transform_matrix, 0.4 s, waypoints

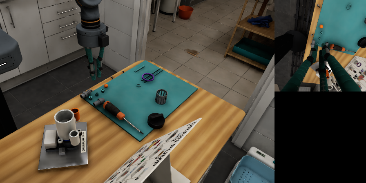R 306 375 119, 8 -3 -100, 47 88 1, 17. Base. Camera 878 -79 672, -46 60 -65, 74 67 8
matrix: -0.878 0.471 0.083 0.306 0.470 0.882 -0.032 0.375 -0.088 0.010 -0.996 0.119; gripper: 0.017
base: 0.000 0.000 0.000

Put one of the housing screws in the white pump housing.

matrix: -0.930 0.021 0.366 0.260 -0.015 0.995 -0.096 0.470 -0.367 -0.095 -0.925 0.076
